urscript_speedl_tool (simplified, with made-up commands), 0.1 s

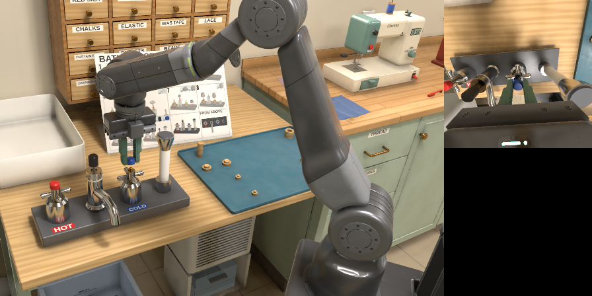R -166 605 942, 0 100 0, 86 0 52, 21. Camera 760, 5 51 86, 100 -9 0

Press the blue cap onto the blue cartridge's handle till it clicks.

speedl(in_tool([0.000, 0.000, 0.000, 0.00, 0.00, 0.00]), a=5)
rq_move(255)
